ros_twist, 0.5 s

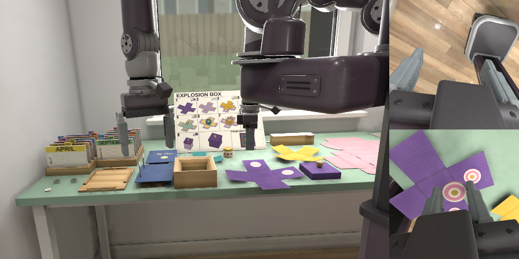R 389 -39 101, 2 -3 -100, 78 -63 3, 39. L 232 382 206, 0 0 -100, 0 -100 0, 94. Base. Camera -324 535 375, 87 -43 -23, -45 -89 -3

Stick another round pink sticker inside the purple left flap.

right_twist: {linear: {x: -0.041, y: 0.133, z: -0.098}, angular: {x: 0.03, y: 0.04, z: 0.00}}
right_gripper: {position: 0.035}
left_twist: {linear: {x: 0.000, y: 0.000, z: 0.000}, angular: {x: 0.00, y: 0.00, z: 0.00}}
left_gripper: {position: 0.094}
cmd_vel: {linear: {x: 0.000, y: 0.000}, angular: {z: 0.000}}
